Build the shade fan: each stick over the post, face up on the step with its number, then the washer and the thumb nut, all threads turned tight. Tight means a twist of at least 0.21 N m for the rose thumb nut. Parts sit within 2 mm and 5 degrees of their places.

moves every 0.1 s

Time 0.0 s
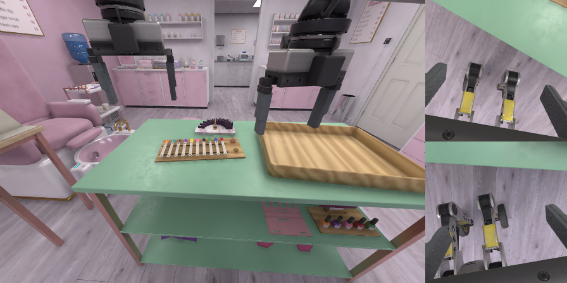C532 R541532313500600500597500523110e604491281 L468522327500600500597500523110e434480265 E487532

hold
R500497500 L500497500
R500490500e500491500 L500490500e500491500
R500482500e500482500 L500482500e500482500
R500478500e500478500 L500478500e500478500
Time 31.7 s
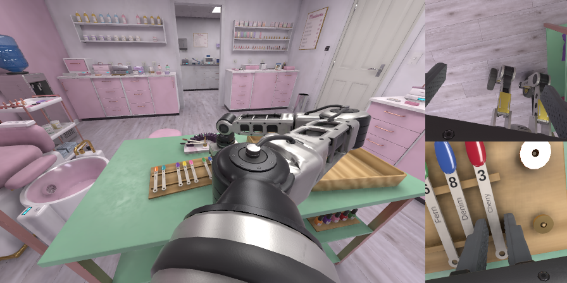C531 R512604365497599510595500530020e575536322 L388523189500600500525500597110e439487141 E424531

R500500500500500500480
hold
hold
hold
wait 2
R500493500e501502499
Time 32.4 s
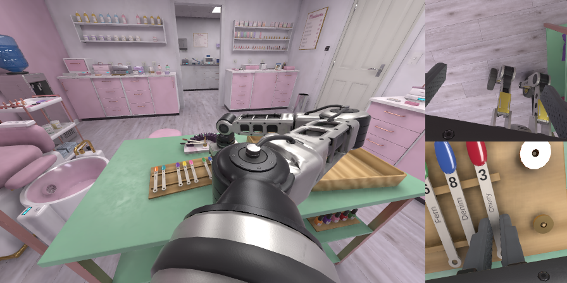C531 R512604365497599510595500530011e575536322 L388523189500600500525500597110e439487141 E424531

R499485502e501501500
R495474509500497500500e497499506
R490466518500494500500e490496514 Le500499501
R482462531500490500500e481496525 Le500500501
R476464542500486499500e472497533
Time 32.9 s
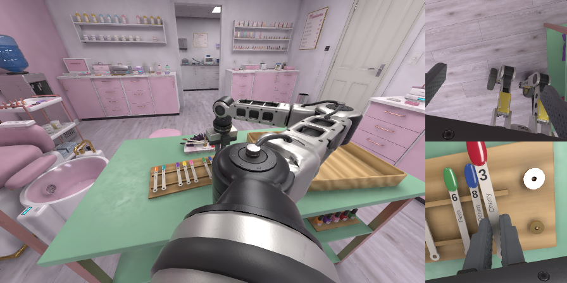C531 R507589373496599510592500538011e570535328 L388523189500600500525500597110e439487142 E424531

R471475551500481500500e464498537
R468488555501477500500e457499537
R468497556501475500500
R469502554501477500500
R474504548502482500500
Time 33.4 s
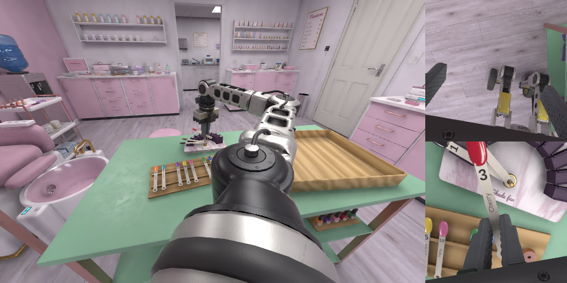C531 R491582401492600506569501572011e546534348 L388522189500600500525500597110e439486142 E424531

R479507539502487500500
R486509527501492500500
R492509517501495499500
R497509509
R499509504501499500500
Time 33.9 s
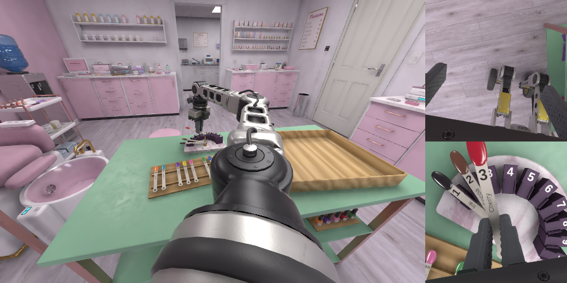C531 R484586414492599506558500582011e531535353 L388522189500600500525500597110e439486142 E424531

R500506501
hold
R500501500
hold
hold
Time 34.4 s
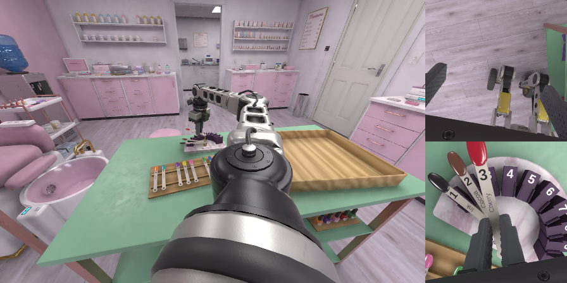C531 R484588415491599506557500582011e531535353 L388522189500600500525500597110e439486142 E424531

hold
R500501500
R501503501
R501505501
R500508500
R499512500
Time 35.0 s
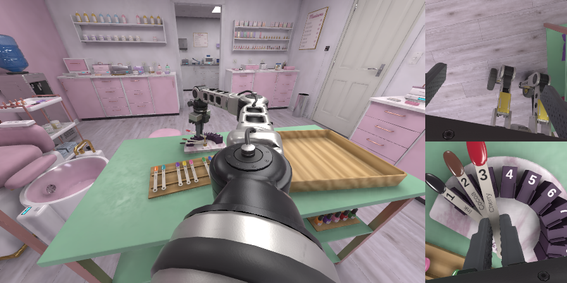C531 R484591415492599506557500582011e531536353 L388522189500600500525500597110e439486142 E424531

R500515500
R500514500
R500512499
R500509500
R500506500
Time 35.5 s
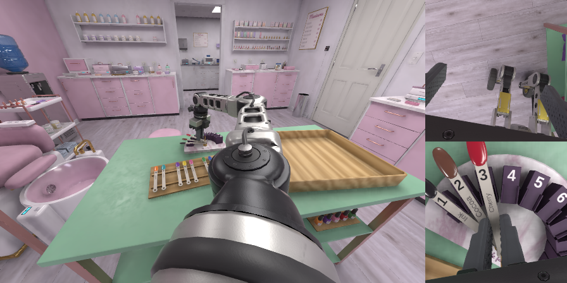C531 R484597415492599506557500582011e531536353 L388522189500600500525500597110e439486142 E424531

hold
hold
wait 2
R500500500500500500510
R500500500500500500508
hold
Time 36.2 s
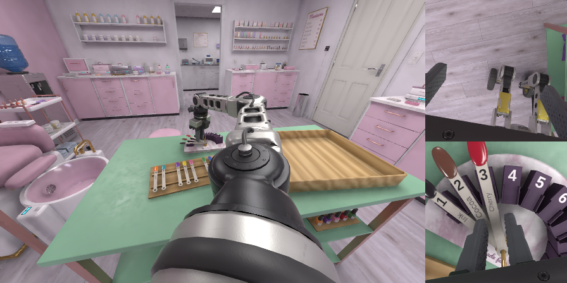C531 R484598415491599506557500582020e531536353 L388522189500600500525500597110e439486142 E424531

hold
hold
hold
R500494500
R500486500
R500475499
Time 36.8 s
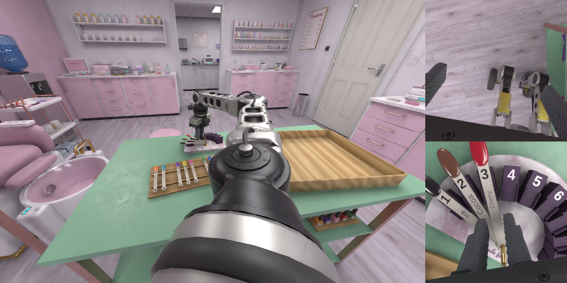C531 R484594415492599506557500582019e531536353 L388522189500600500525500597110e439486142 E424531

R498468496500501500500
R490474480500505500500
R480485463500509500500
R475493451500512500500
R472496445499514500500
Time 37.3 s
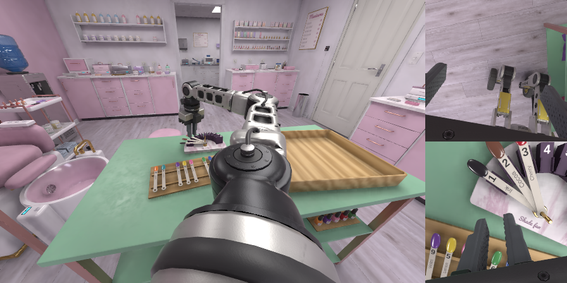C531 R475583398492599508569499573019e537534352 L388522189500600500525500597110e439486142 E424531

R471498443499516500500e503501500
R470500442499517500500e497503502
R470502442499517500500e490502504
R471504442499517500500e484502505
R471510443499516500500
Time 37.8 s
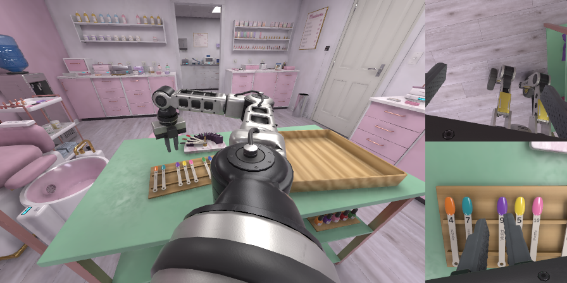C531 R459584367495599510588499548019e534535352 L388522189500600500525500597110e439486142 E424531

R472516445499515500500
R475521452499512500500
R480524460499509500500
R486525472499507500500
R491524483500504501500
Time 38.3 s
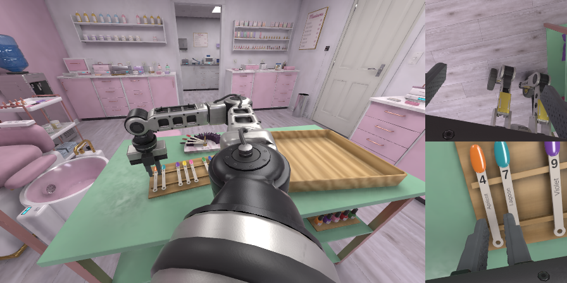C531 R448596346497599510595499530019e521537355 L388522189500600500525500597110e439486142 E424531

R496521491500502501500
R499517497
R499513500
R500510500
hold
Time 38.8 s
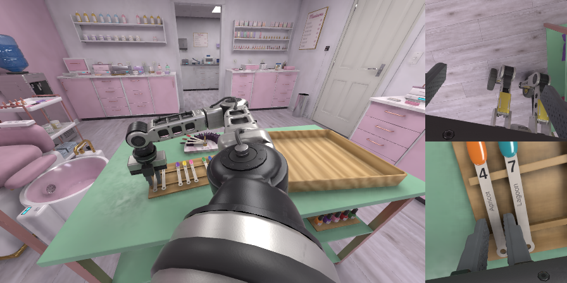C531 R447604344497599510596500529019e519539355 L388522189500600500525500597110e439486142 E424531

R500501501
hold
hold
R500500500500500500481
hold
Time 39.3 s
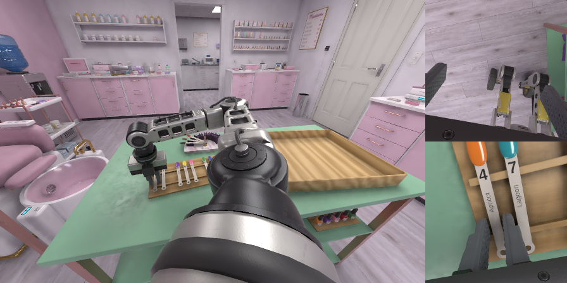C531 R447604344497599510596500529011e519539355 L388522189500600500525500597110e439486142 E424531

hold
hold
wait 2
R500494500
R501487501
R505478508500499500500
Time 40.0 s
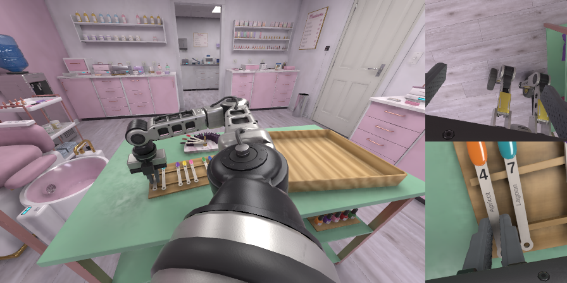C531 R447601344497599510596500529011e519538355 L388522189500600500525500597110e439486142 E424531

R510470518500497500500
R516466531500496500500
R522466542500495499500
R526472549500494499500
R528480553500493500500
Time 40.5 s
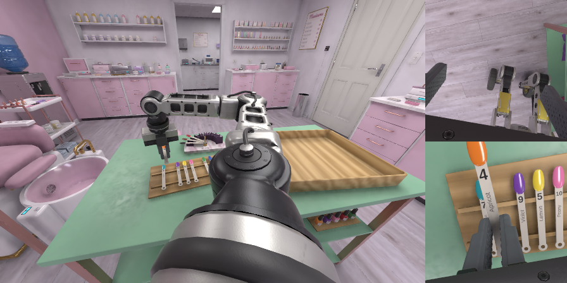C531 R457584363496599510593500537011e531535353 L388522189500600500525500597110e439486142 E424531

R529490555500492500500
R529497556500491500500e514501496
R529500556501491500500e509502498
R530501556501491500500e503501500
R529502555501492500500e497499501
